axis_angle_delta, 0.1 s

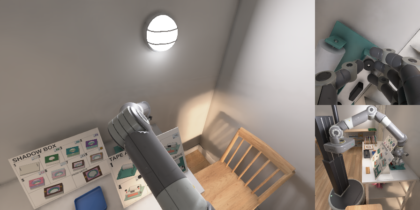R 661 235 95, 0 0 -100, -52 -85 0, 19, tips 0 -19 175, 30 12 176, 0 23 179, -30 11 175. Base. Camera 26 155 937, 77 -1 -64, -1 -100 0

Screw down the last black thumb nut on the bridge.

position: -0.2 0.0 -0.1; rotation: -0.02 0.00 -1.00 28.0; gripper: 0.4; thumb: 0.0 1.0 -0.4; index: 0.0 0.0 0.0; middle: 0.0 -1.5 -0.5; ring: 0.0 0.0 0.0
base: 0.0 0.0 0.0
